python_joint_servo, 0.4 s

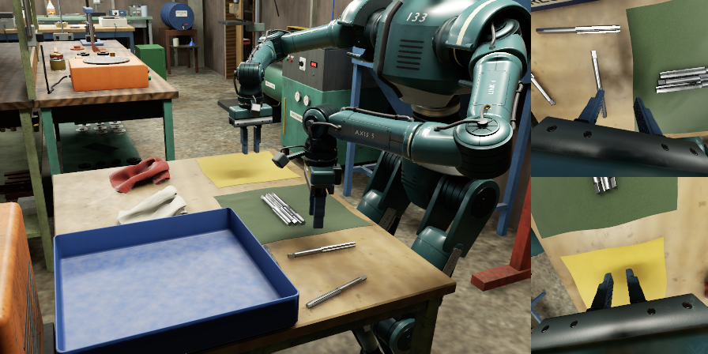R joints 67 56 -83 114 73 -84 -33, 398 -234 91, -1 0 -100, 100 1 -1, 24. L joints 58 42 -76 109 64 -90 44, 404 158 64, 0 1 -100, -36 -93 -1, 52. Torso joints 434. Base. Camera 873 958 518, -37 -85 -37, -92 40 2
right.servo_j([1.162, 0.979, -1.445, 1.987, 1.282, -1.474, -0.572])
right.gripper.move(0.024)
left.servo_j([1.005, 0.727, -1.331, 1.909, 1.123, -1.570, 0.766])
left.gripper.move(0.052)
torso.move(0.434)
base.move(0.000, 0.000, 0.000)

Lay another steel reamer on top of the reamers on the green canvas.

left.servo_j([0.958, 0.821, -1.284, 1.924, 1.122, -1.549, 0.934])
